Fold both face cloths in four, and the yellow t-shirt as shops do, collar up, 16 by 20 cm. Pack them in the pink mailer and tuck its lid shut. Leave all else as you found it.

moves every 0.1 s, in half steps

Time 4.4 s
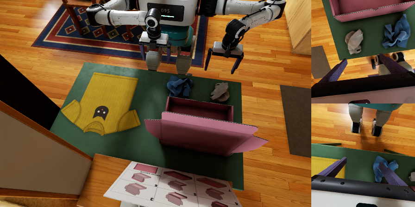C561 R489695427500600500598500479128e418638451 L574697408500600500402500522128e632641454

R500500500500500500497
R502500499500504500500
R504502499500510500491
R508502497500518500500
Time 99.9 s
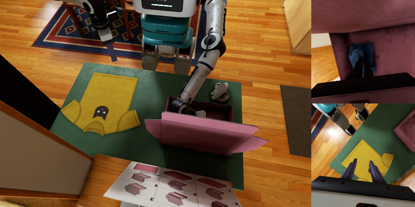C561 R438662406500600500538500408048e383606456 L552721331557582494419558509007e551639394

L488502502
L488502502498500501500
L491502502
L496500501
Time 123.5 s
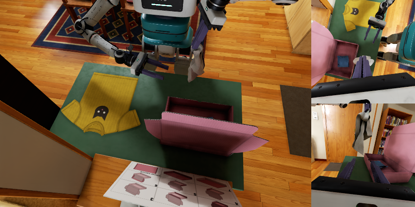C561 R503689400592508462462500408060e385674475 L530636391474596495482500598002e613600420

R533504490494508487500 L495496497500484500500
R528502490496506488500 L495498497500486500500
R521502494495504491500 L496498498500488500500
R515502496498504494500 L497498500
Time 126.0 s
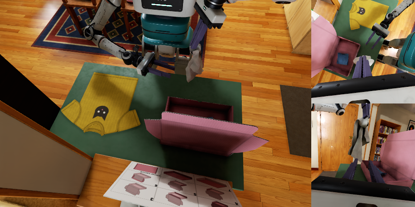C561 R511682396589496455455500411043e392682474 L529636390475596492470500595002e612598419

R510444490500506500494
R511444488500504500500
R514444489499506498494
R520444489499508498500
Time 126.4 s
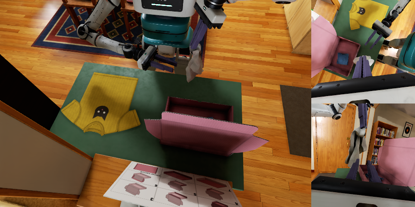C561 R513669394587496451451500413031e389672464 L529636390475596492470500595002e612598419

R526444487499506498495
R529456485499506498500e515468448
R532470482499506498500e525486455
R537484479e530494458
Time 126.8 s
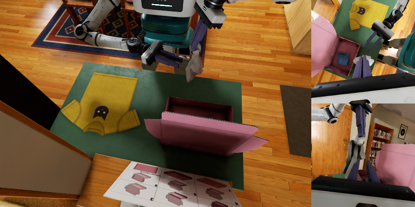C561 R519660390585494447447500415026e392665452 L529636390475596492470500595002e612598419

R538494477e533496461
R528498480e527498473
R518500488e518500484
R509500495e508500491
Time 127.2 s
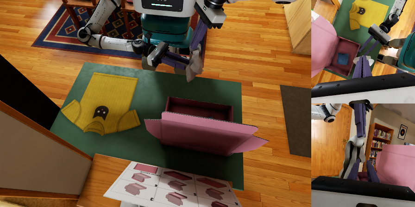C561 R526659386585494447447499415026e398665446 L529636390475596492470500595002e612598419

Re503500498 Le500494503
hold
R500500500
hold
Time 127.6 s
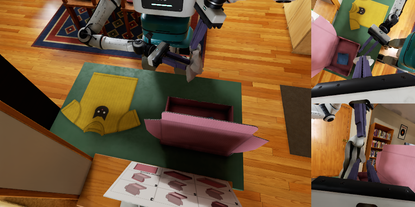C561 R526659386585494447447499415026e398665446 L529636390475596492470500595002e612598420

hold
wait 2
R509500493
R518500488
R524498486501500502500
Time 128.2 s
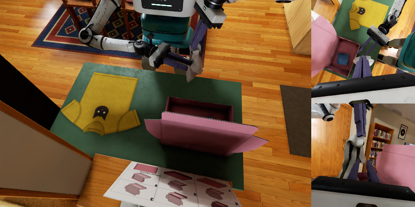C561 R528659385585494447447499415026e400665444 L529636390475596492470500595002e612598420

R524498486
R523500487
R520500487502502499500
R512498493
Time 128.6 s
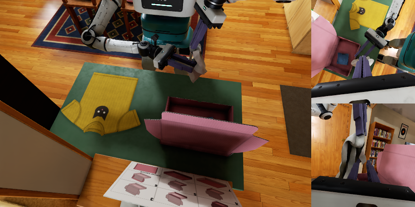C561 R533659382584495447446500416026e405664440 L529636390475596492470500595002e612598420

R503500498
hold
hold
hold
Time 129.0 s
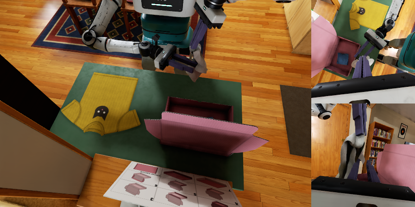C561 R534659382584495446446500416026e405664440 L529636390475596492470500595002e612598420

R500500500500500500488
hold
hold
hold
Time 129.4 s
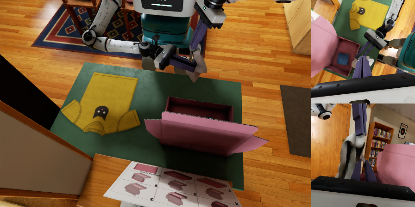C561 R534659382584495446446500416014e405664440 L529636390475596492470500595002e612598420

hold
hold
hold
hold
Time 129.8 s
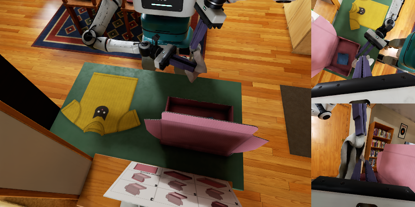C561 R534659382584495446446500416014e405664440 L529636390475596492470500595002e612598420

R500500500500500500486
hold
hold
hold
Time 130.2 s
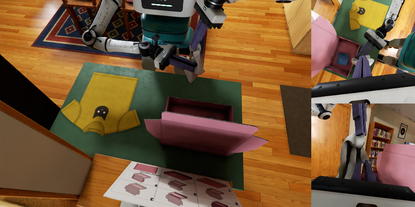C561 R534659382584495446446500416013e405664440 L529636390475596492470500595002e612598420

hold
hold
hold
hold
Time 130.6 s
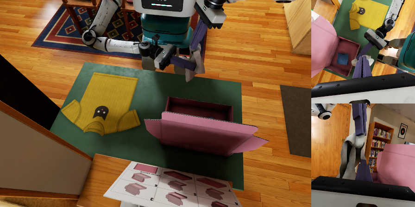C561 R534659382584495446446500416000e405664440 L529636390475596492470500595002e612598420

hold
hold
hold
hold
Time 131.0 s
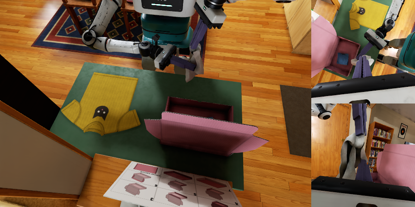C561 R534659382584495446446500416000e405664440 L529636390475596492470500595002e612598420

hold
hold
hold
hold
